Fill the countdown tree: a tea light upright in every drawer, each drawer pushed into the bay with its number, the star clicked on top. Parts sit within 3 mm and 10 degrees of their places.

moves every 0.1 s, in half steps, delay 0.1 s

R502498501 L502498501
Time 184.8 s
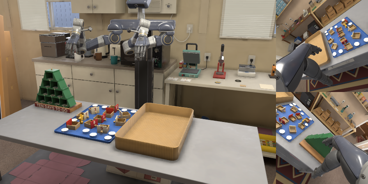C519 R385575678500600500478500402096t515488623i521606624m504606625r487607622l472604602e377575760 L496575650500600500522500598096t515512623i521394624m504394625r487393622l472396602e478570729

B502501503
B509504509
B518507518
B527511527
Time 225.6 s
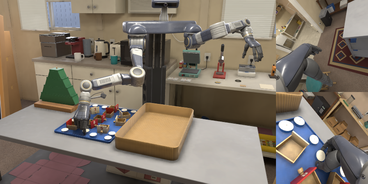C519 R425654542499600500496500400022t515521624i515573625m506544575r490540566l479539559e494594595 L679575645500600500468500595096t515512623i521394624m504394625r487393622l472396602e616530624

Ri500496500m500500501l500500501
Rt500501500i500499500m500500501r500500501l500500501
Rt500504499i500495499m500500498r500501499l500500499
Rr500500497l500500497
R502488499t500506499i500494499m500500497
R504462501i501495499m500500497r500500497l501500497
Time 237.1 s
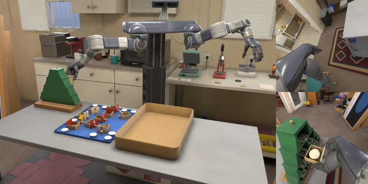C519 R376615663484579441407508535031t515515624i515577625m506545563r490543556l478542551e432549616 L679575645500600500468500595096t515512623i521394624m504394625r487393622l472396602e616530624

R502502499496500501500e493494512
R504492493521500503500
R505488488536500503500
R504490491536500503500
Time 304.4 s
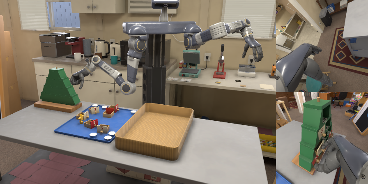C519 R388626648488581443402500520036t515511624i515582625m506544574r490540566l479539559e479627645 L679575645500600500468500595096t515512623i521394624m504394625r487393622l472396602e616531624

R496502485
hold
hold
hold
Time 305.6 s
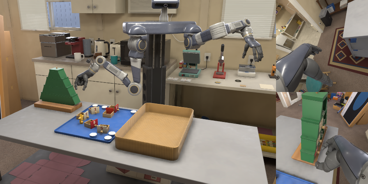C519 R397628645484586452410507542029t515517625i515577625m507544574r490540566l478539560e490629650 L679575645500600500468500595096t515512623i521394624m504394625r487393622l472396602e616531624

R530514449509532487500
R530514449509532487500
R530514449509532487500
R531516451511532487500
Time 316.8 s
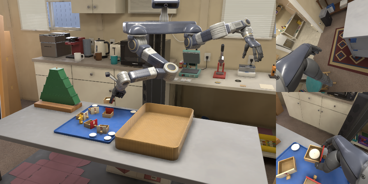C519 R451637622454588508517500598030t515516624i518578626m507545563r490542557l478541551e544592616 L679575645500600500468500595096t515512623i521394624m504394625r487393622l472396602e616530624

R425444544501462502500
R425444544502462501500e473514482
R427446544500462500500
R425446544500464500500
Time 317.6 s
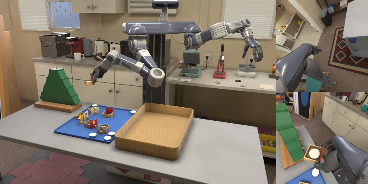C519 R418612642457588481461501592030t517516624i518578626m507545563r490542556l478542550e522597603 L679575645500600500468500595096t515512623i521394624m504394625r487393622l472396602e616531624

R422454543501462502500
R422460543500462500500
R420466543500462500500
R420472543499462502500
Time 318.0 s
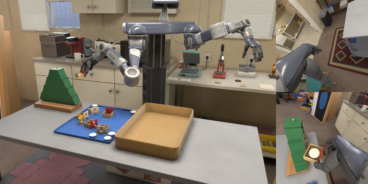C519 R401602652465589470437501578030t519516624i518578626m507545563r490543556l478542550e486594595 L679575645500600500468500595096t515512623i521394624m504394625r487393622l472396602e616531624

R422480543499462502500
R428492541501464502500
R431502538501466502500
R437506535499468502500
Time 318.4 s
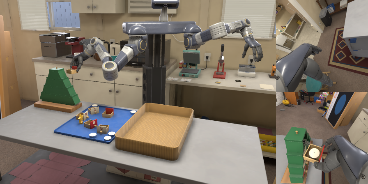C519 R384598662474589462418500557030t519516624i518578626m507545563r490543556l478542550e454588604 L679575645500600500468500595096t515512623i521394624m504394625r487393622l472396602e616531624

R444508529498472501500
R452510521500478500500
R459508511501482502500
R469506492501488502500
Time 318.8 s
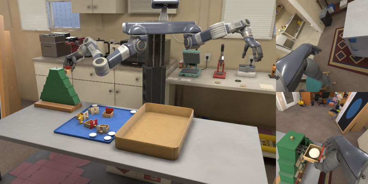C519 R372600668482588457408500539030t519516624i518578626m507545563r490543556l478542550e439584617 L679575645500600500468500595096t515512623i521394624m504394625r487393622l472396602e616531624

R479502476500494500500e496490499
R493500479
R500500492
hold
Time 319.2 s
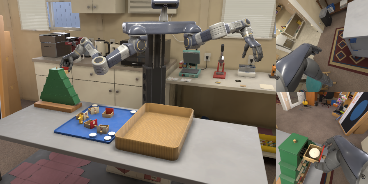C519 R368600665484588456406500535030t519516624i518578626m507545563r490543556l478542550e437583618 L679575645500600500468500595096t515512623i521394624m504394625r487393622l472396602e616531624

Rt501534491
hold
hold
R502500491504502501500
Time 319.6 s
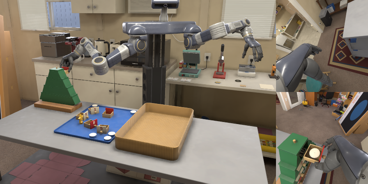C519 R368600666484588456406500535030t518516625i518578626m507545563r490543556l478542550e437583618 L679575645500600500468500595096t515512623i521394624m504394625r487393622l472396602e616531624

R503500487509502502500
R501502481506502500500
R496502478
R494502477
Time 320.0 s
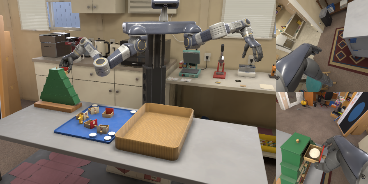C519 R368601663483590460407498537031t518516625i518578626m507545563r490543556l478542550e440584615 L679575645500600500468500595096t515512623i521394624m504394625r487393622l472396602e616531624

R491502473
R492502471
R493502473
R494502477
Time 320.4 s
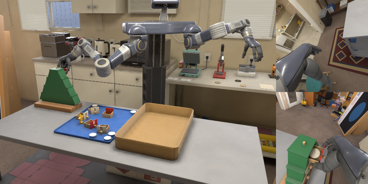C519 R365601657483590460407499537030t517516625i518578626m507545563r490543556l478542550e443585612 L679575645500600500468500595096t515512623i521394624m504394625r487393622l472396602e616531624

R495502481498500499500
R498502486t504534490
hold
hold
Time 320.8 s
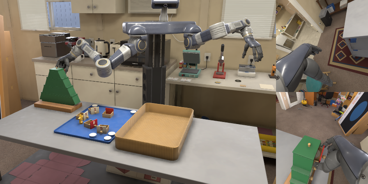C519 R364601654483590459407500537030t518516625i518578626m507545563r490543556l478542550e444585611 L679575645500600500468500595096t515512623i521394624m504394625r487393622l472396602e616531624

hold
hold
R502500499
R502498501
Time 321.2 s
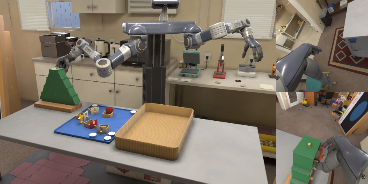C519 R365601654483590459407500537030t519516624i518578626m507545563r490543556l478542550e444585611 L679575645500600500468500595096t515512623i521394624m504394625r487393622l472396602e616531624

hold
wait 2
Rt501518497i500481496
Rt500499500i500499500
Rt500498500i500501500
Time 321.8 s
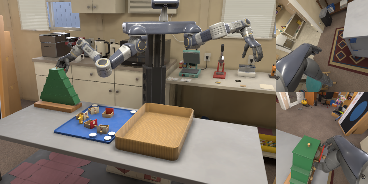C519 R365601654483590459407500537031t519516625i518578626m507545563r490543556l478542550e443584612 L679575645500600500468500595096t515512623i521394624m504394625r487393622l472396602e616531624

Rt500498500i501503500
Rt500498500i501504500
Rt500498500
R506496507t500497500i500501500m500500501r500499501l500499501
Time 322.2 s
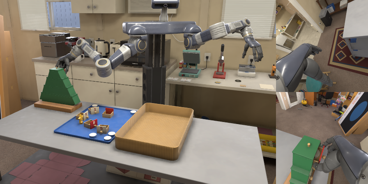C519 R365601654483590459407500537036t519513625i518582626m507545563r490543556l478542550e443584612 L679575645500600500468500595096t515512623i521394624m504394625r487393622l472396602e616531624

R514488521500498500500t498498500i498498500m500499505r500498503l500498504
R523486523494492502500t497500500i497498500m500498507r500499503l501498506
R530492511486486504500m500498507r500498506l501499504
R531496500483482506500m500500506r500500504
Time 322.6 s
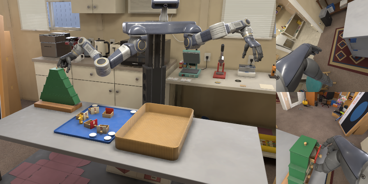C519 R368599658484588455406500533037t517511625i516581626m507543568r490542559l478540555e440583615 L679575645500600500468500595096t515512623i521394624m504394625r487393622l472396602e616531624

R530498494485482506500t499501500i499500500r500499503l500500502
R523498492486486504500m499501503r500500502
R514500490490490503500r500500502e489488507
R505502488r500500502l500500502
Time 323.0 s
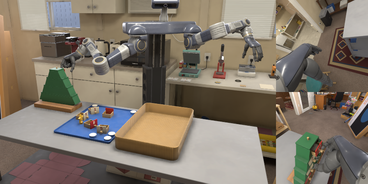C519 R373598657487582445403499522036t516511625i515581626m506543573r490541563l478540557e438582616 L679575645500600500468500595096t515512623i521394624m504394625r487393622l472396602e616531624

R500500484498498499500r500500502
R497500480
R495500481500500500500l501499501
R495502483
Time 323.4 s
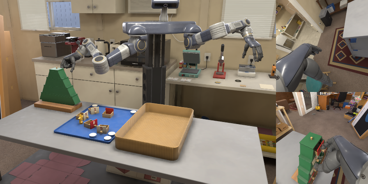C519 R373598654488581442402500520036t515511625i515581626m506544574r490541565l478540559e439581615 L679575645500600500468500595096t515512623i521394624m504394625r487393622l472396602e616531624

R496502485
R497502488
R500500494
hold
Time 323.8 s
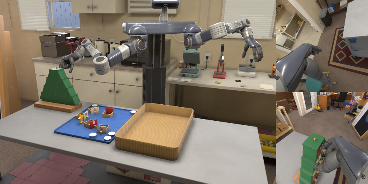C519 R372598651488581443402500520036t515511625i515581626m506544574r490541566l479539560e440581613 L679575645500600500468500595096t515512623i521394624m504394625r487393622l472396602e616531624

Ri501501500
hold
hold
R508498516t500504500i501496500
R519498534502500499500i500496500
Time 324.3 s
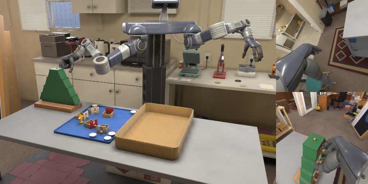C519 R372598651488581443402500520036t515511625i515581626m506544574r490541566l479539560e440581613 L679575645500600500468500595096t515512623i521394624m504394625r487393622l472396602e616531624

R539512539507508496500t499500500i499500500
R558530531513516493500t500507499i500494499m500500499l500500499
R568544507516520490500t500502500i500499500m501500500l500501500e548538469
R572554490519524487500t500506499i500493499l500500499e573544454
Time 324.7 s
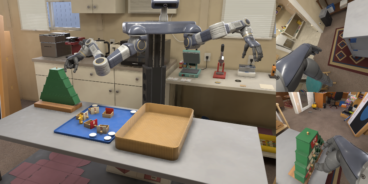C519 R380601659487584448404502526031t515515625i515579626m506544574r490541566l479539559e441585615 L679575645500600500468500595096t515512623i521394624m504394625r487393622l472396602e616531624

R570558482521526486500t500499500i500501500m500500501l500500501e593550453
R569558478521526486500e607548458
R566560475521526486500e620542463
R562560467519524487500e629536471
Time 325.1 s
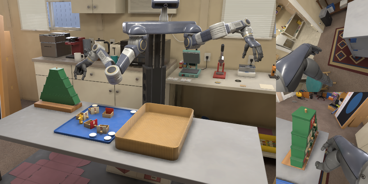C519 R395613657487592463411505545027t515518624i515576625m506543574r490541566l479539560e462595604 L679575645500600500468500595096t515512623i521394624m504394625r487393622l472396602e616531624

R559558458519524487500i500501500e637522477
R558558452521526486500e639506485
R552556447522524488500e626494492
R547556442520522489500e605486500
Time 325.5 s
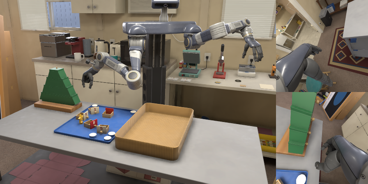C519 R410628648491598483424505565028t515517624i515577625m506544574r490541566l479539560e500600598 L679575645500600500468500595096t515512623i521394624m504394625r487393622l472396602e616531624

R544552445517522487500
R539544451516520490500
R531538459514516492500
R525532469511514493500
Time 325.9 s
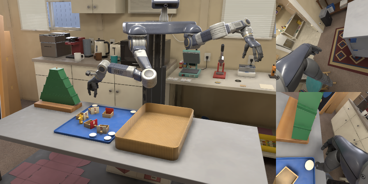C519 R420639638497600497435501576028t515517624i515577625m506544574r490541566l479539560e515597600 L679575645500600500468500595096t515512623i521394624m504394625r487393622l472396602e616531624

R514518482505508495500
hold
hold
R501500498500500500500
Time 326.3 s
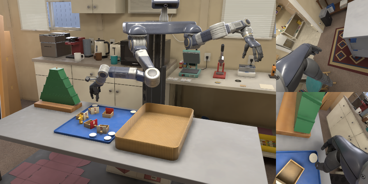C519 R422642635500600500439500579028t515517624i515577625m506544574r490541566l479539560e516596600 L679575645500600500468500595096t515512623i521394624m504394625r487393622l472396602e616531624

hold
R499504498
R499520496
R498534494
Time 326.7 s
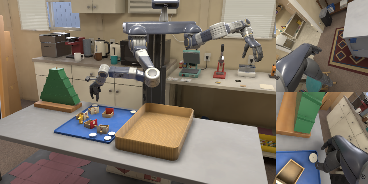C519 R422642635500600500439500579028t515517624i515577625m506544574r490541566l479539560e516596600 L679575645500600500468500595096t515512623i521394624m504394625r487393622l472396602e616531624

R498536494
R499532496
R499526496
R501520496
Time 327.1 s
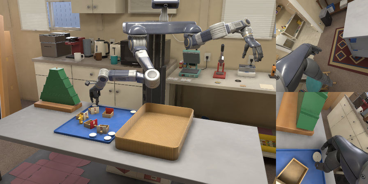C519 R422649634500600500439500579028t515517624i515577625m506544574r490541566l479539560e517599602 L679575645500600500468500595096t515512623i521394624m504394625r487393622l472396602e616531624

R506510492
R509504487
R512502482
R512502482
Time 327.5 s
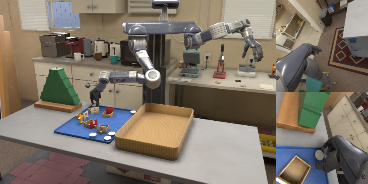C519 R423651633500600500439500579028t515517624i515577625m506544574r490541566l479539560e518600603 L679575645500600500468500595096t515512623i521394624m504394625r487393622l472396602e616531624

R511502485e509490496
R512502484
R512502484
R511502485
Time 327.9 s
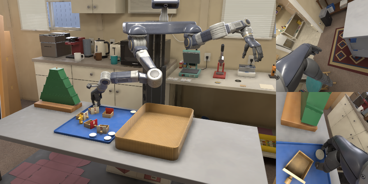C519 R425652629500600500439500579028t515517624i515577625m506544574r490541566l479539560e521598603 L679575645500600500468500595096t515512623i521394624m504394625r487393622l472396602e616531624

hold
hold
hold
hold
hold
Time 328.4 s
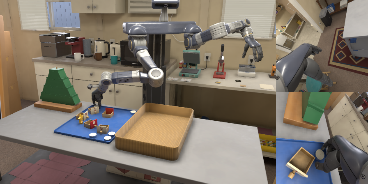C519 R427652628500600500439500579028t515517624i515577625m506544574r490541566l479539560e522597603 L679575645500600500468500595096t515512623i521394624m504394625r487393622l472396602e616531624

R499502496
hold
hold
hold
R497508505
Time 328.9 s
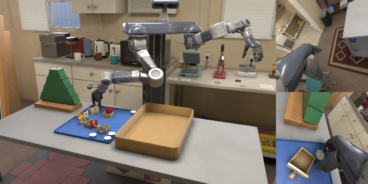C519 R426652627500600500439500579028t515517624i515577625m506544574r490541566l479539560e522598603 L679575645500600500468500595096t515512623i521394624m504394625r487393622l472396602e616531624

R494514508
R495510505
R498504501
hold
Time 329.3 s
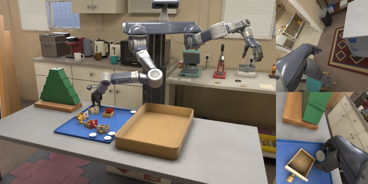C519 R425653629500600500439500579028t515517624i515577625m506544574r490541566l479539560e521599603 L679575645500600500468500595096t515512623i521394624m504394625r487393622l472396602e616531624

hold
Rt500508500i500492500
Rt500511500i500489500
Rt500502500i500499500
Rt500504499i500496499m500500497r500500498l500500498
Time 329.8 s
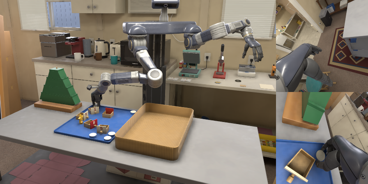C519 R425653629500600500439500579020t515522625i515572626m506543574r490541566l479539560e521599603 L679575645500600500468500595096t515512623i521394624m504394625r487393622l472396602e616531624

R501486498500502500500r500500497l501500497
R501460496500504500500t500506499i500494499m500500497
R500452494500512500500m500500497r500500497l501500497
R499468490500524500500m500500497r500500497
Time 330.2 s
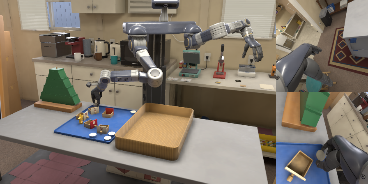C519 R425647628500600500441500581020t515523624i515572625m506544571r490540563l479539557e521597602 L679575645500600500468500595096t515512623i521394624m504394625r487393622l472396602e616531624

R498486486500532500500m500500497l500500498
R498496486500536500500m500500497r500501498l500501498
R498500486500536500500e465480476
R498500486499536498500
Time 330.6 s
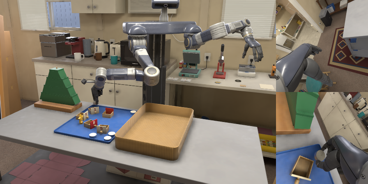C519 R425644626500600500463500593020t515523624i515572625m506544567r491541560l479540554e515593597 L679575645500600500468500595096t515512623i521394624m504394625r487393622l472396602e616531624

R498498486500536500500
R498498486500534500500
R498498486500534500500
R499498488500536500500
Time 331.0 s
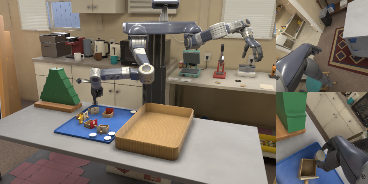C519 R425643623500600500493500600020t515523624i515572625m506544567r491541560l479540554e506589592 L679575645500600500468500595096t515512623i521394624m504394625r487393622l472396602e616531624

R501500487500536500500e461478485
R500500485499534498500
R500498485499534498500
R498498486500536500500
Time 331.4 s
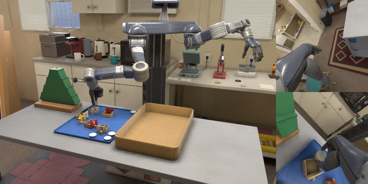C519 R424643620501600500520500598020t515523624i515572625m506544567r491541560l479540554e497585589 L679575645500600500468500595096t515512623i521394624m504394625r487393622l472396602e616531624

R498500486500536500500
R498500486500536500500
R500498485500536500500e461480494
R501498487500534500500e464480495
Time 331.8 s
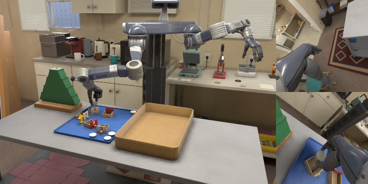C519 R424642618500600500544500590020t515523624i515572625m506544567r491541560l479540554e491583589 L679575645500600500468500595096t515512623i521394624m504394625r487393622l472396602e616531624

R501498487500534500500e462482497
R500498485500536500500e462476497
R498500486500536500500e460466496
R499500488500534500500e462466497
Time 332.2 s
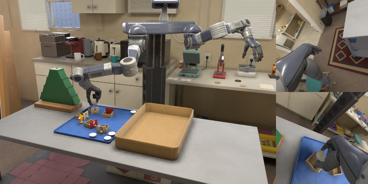C519 R424641615500600500569500572020t515523624i515572625m506544567r491541560l479540554e480576587 L679575645500600500468500595096t515512623i521394624m504394625r487393622l472396602e616531624

R499498488500530500500e469472500
R499498490498526501500e469468500
R502500491498522501500e471470499
R502500491500520500500
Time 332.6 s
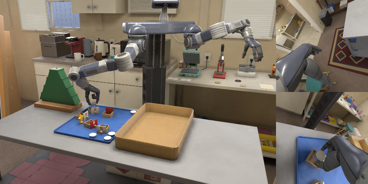C519 R423641613500600499582500557020t515523624i515572625m506544567r491541560l479540554e475570587 L679575645500600500468500595096t515512623i521394624m504394625r487393622l472396602e616530624

R500500494500514500500
hold
hold
hold
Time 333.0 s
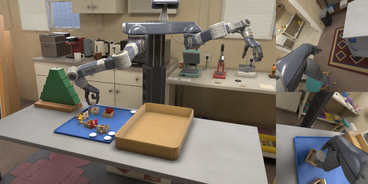C519 R423641612500600499586500551020t515523624i515572625m506544567r491541560l479540554e473568587 L679575645500600500468500595096t515512623i521394624m504394625r487393622l472396602e616531624

hold
hold
R504502499
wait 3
R499516498
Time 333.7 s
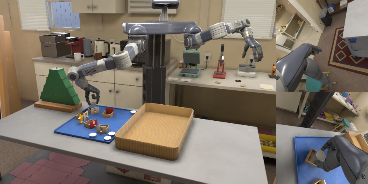C519 R424641612500600499586500551020t515523624i515572625m506544567r491541560l479540554e473568587 L679575645500600500468500595096t515512623i521394624m504394625r487393622l472396602e616531624

R500530500
R500532500
R499526498
R501514498
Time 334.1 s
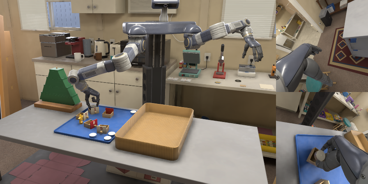C519 R423646612500600499586500551020t515523624i515572625m506544567r491541560l479540554e472571588 L679575645500600500468500595096t515512623i521394624m504394625r487393622l472396602e616531624

hold
hold
hold
Re494486500
Re485466498
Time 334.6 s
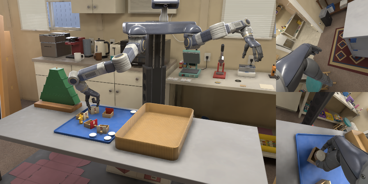C519 R423647612500600499586500551020t515523624i515572625m506544567r491541560l479540554e472572588 L679575645500600500468500595096t515512623i521394624m504394625r487393622l472396602e616531624

Re481458499
R500502500502500499500e480456501
Re480460503
hold
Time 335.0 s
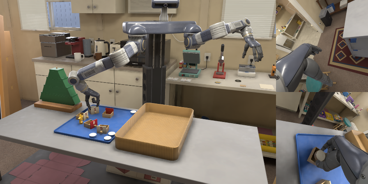C519 R423648612500600500586500551020t515523624i515572625m506544567r491541560l479540554e467562588 L679575645500600500468500595096t515512623i521394624m504394625r487393622l472396602e616530624

R501500498
hold
Rt499505499i501495499r499501499
hold
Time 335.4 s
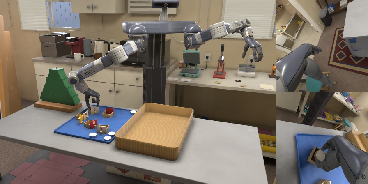C519 R423647612501600500586500551020t515523624i515572625m506544567r491541560l479540554e467561588 L679575645500600500468500595096t515512623i521394624m504394625r487393622l472396602e616530624

Rt499503500i501497500
Rt501501500i500499500r500499500
Rt501499500i499501500r501499501
Rt501498500i499502500
